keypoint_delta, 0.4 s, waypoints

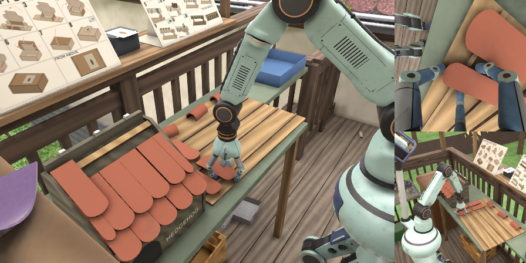R 68 700 762, -1 100 0, -75 0 67, 66, tips 0 -41 146, 36 20 147, -35 20 146. Base. Camera 728, -3 57 82, 100 4 0

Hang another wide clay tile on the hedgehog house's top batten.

R499471499486500512513499488t500515497i479489494m520489494 B500500500
